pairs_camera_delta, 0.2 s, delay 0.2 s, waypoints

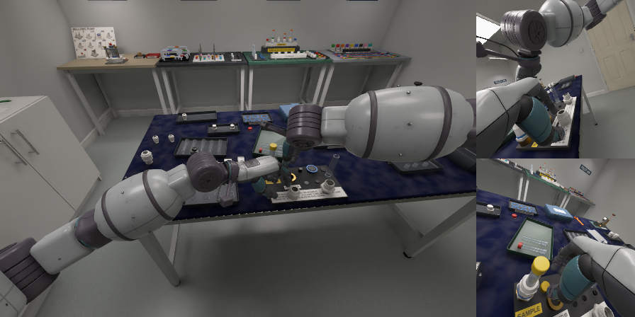R 180 13 667, -9 72 69, 53 -55 65, 34, tips 21 31 154, 34 85 154, 9 85 154. L 132 93 581, 57 59 58, -73 68 2, 19, tips 21 -30 154, 23 -85 155, 9 -54 93. Base. Head -1 40. Camera 506, 0 -76 -65

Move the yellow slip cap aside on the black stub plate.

R: position x=+0 y=-1 z=+0 grip=+1 thumb thumb_x=+0 thumb_y=-1 thumb_z=+0 index index_x=+0 index_y=+0 index_z=+0 middle middle_x=+0 middle_y=+0 middle_z=+0 | L: position x=-1 y=+2 z=+2 grip=-4 thumb thumb_x=+0 thumb_y=-5 thumb_z=+0 index index_x=+0 index_y=+3 index_z=+0 middle middle_x=+0 middle_y=+0 middle_z=+0 | base forward=+0 left=+0 turn_left=+0.0 | head pan=-0.1 tilt=+0.1
